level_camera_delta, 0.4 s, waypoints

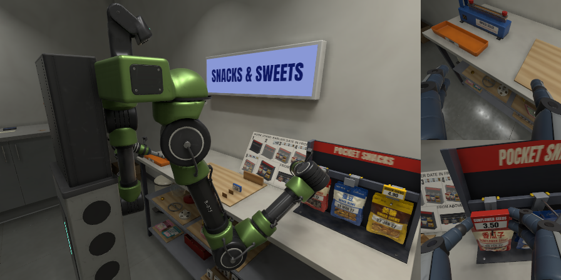R 427 349 790, 71 30 64, 67 0 -74, 51, tips 0 -35 145, 12 34 147, -12 33 147. L -362 431 1212, 25 57 78, 95 0 -30, 126, tips 0 75 145, 12 -74 147, -12 -74 147. Base. Camera 591, 0 26 96, 100 1 0

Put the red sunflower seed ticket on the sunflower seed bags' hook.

R500502500500500501507t500496500i500504500m500504500 L500500500 B500501500
